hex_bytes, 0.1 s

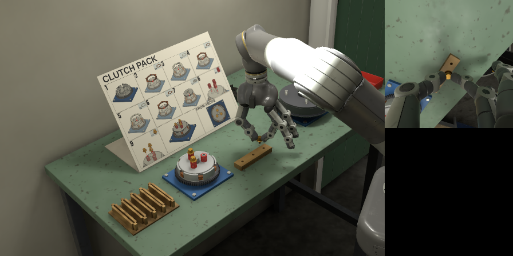R 137 826 1201, 5 100 -7, 94 -7 -33, 8, tips 0 -18 175, 30 95 176, 0 13 177, -30 94 176. Base. Camera 897, -4 55 84, 100 7 0

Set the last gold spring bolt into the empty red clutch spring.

7D67BC7CB810808574FFF800800800800800800800800800800800800800800800
